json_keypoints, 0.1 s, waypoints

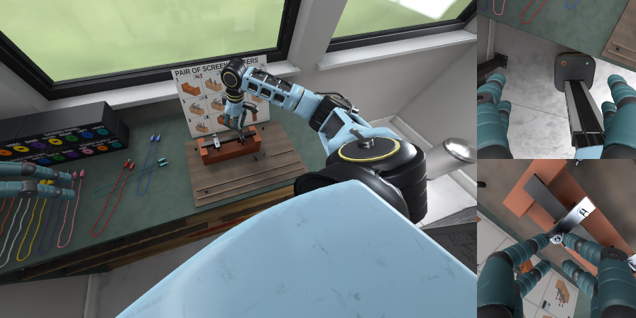R 493 -311 134, 0 0 -100, -45 89 0, 14, tips 18 -15 131, 19 15 131, -19 14 130, -19 -15 131. L 361 199 379, 0 0 -100, 0 -100 0, 112, tips 19 66 131, 19 -66 131, -19 -66 131, -19 66 131. Base. Head -36 58. Camera 109 -41 629, 42 -31 -85, -59 -81 0
{"right": {"points": [493.7, -310.2, 254.1, 501.2, -325.9, 134.2, 485.8, -295.2, 134.1], "thumb": [18.2, -15.4, 130.5], "index": [18.6, 15.1, 130.9], "middle": [-18.6, 14.4, 130.5], "ring": [-18.6, -14.8, 130.8]}, "left": {"points": [360.9, 198.8, 499.3, 360.7, 132.9, 379.4, 360.6, 264.6, 379.3], "thumb": [18.5, 66.1, 131.0], "index": [18.6, -66.1, 131.1], "middle": [-18.6, -66.1, 131.1], "ring": [-18.6, 66.1, 131.0]}, "base": [0.0, 0.0, 0.000], "head": [-0.632, 1.019]}

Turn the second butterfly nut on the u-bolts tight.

{"right": {"points": [496.2, -322.7, 254.5, 493.4, -332.5, 134.5, 497.9, -313.0, 134.4], "thumb": [18.2, -8.4, 127.5], "index": [18.6, 2.1, 125.9], "middle": [-18.6, 2.4, 125.5], "ring": [-18.6, -1.8, 125.8]}, "left": {"points": [361.2, 198.6, 499.2, 361.1, 132.7, 379.3, 361.0, 264.4, 379.2]}, "base": [-0.1, -0.1, 0.000], "head": [-0.629, 1.019]}
